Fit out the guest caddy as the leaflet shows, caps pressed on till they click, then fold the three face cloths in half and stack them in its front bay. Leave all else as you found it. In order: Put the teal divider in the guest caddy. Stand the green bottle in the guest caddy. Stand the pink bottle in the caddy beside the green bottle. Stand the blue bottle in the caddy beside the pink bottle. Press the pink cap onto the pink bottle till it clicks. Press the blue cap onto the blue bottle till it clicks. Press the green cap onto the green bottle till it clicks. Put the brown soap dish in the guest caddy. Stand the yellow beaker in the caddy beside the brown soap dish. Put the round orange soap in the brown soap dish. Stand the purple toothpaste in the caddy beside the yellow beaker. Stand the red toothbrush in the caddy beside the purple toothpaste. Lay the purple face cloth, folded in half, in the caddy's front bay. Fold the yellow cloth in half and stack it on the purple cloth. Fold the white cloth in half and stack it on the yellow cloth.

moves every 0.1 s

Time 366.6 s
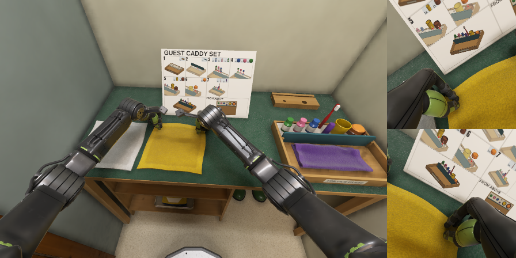C548 R508648379486599502512499599009t515535626i522553626m504565625r487553622l472550609e559607293 L463646386514599499488501401006t515463625i521453624m504432625r487449622l472449610e420600293 E500548

R502503499499500500500t502517495i499492497m500498500 Lt500492499
R502503498t503525491i499489495m500496498
Rt503526490i499489495m501496499 Lt500491499
Rt503526490i498488495m500496499r500499500l500499500 L501503498t500492498i500503499m500501500r501496499l501495500
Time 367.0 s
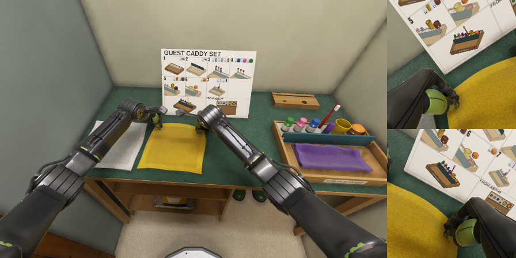C548 R508648379486599502512500599004t515537625i522551626m504562624r488554621l473555609e559607294 L464646386514599499488501401005t515461626i521451625m504432625r487453622l472451610e420600293 E500548

R502503499t503526490r500498500 Lt501485494i499508497m500504499
Lt502476491i498512495m500508498r500498500l500497500
Lt503475490i498513494
Ri499487495
